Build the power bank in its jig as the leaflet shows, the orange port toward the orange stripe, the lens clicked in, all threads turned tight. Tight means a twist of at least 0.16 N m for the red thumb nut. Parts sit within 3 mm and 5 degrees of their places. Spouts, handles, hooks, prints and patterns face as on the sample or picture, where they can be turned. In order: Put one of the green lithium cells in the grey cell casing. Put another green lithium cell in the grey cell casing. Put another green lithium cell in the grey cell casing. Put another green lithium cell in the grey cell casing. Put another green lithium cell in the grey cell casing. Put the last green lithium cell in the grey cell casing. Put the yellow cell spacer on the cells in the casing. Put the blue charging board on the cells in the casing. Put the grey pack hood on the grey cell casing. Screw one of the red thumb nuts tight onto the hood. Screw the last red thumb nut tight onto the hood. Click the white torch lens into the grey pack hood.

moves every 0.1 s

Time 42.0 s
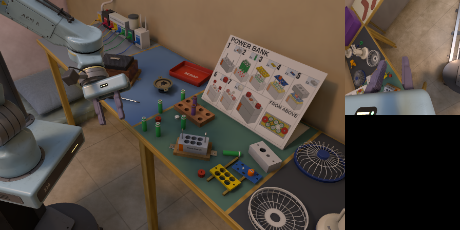C539 R467607374530564429405524481028e381534407

R521501553507478516500
R521501553506476515500
R521502553505475514500
R521503554505474513500
R521506554505474511500
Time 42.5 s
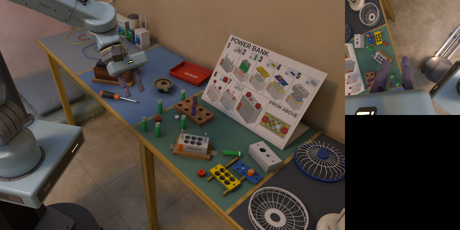C539 R477608401538578449417505445027e386535407

R521510553504474509500
R520517551503474507500
R519524549503474506500
R517532543503477505500
R515539538502480503500
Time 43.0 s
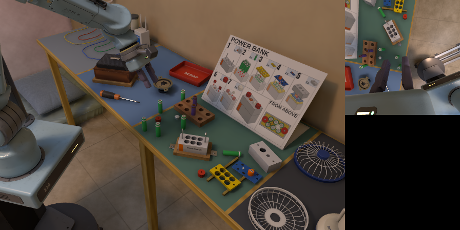C539 R488620430545586476454499411027e400537407

R512545530501484501500
R509549525501487500500
R506552518501490501500
R505553512501493501500e539518505
R503551508501495500500e536519507
